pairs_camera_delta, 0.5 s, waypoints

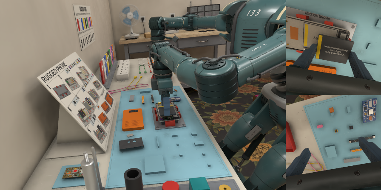R 84 -139 1129, 9 93 35, 3 35 -94, 110. L 84 47 837, 10 93 35, 3 34 -94, 74. Base. Camera 408, -9 -93 -35

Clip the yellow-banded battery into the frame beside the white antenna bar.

R: position x=+0 y=+0 z=+0 | L: position x=+10 y=-4 z=+38 rotation rx=+0.2 ry=+0.0 rz=+0.1 grip=-3 | base forward=+0 left=+0 turn_left=+0.0
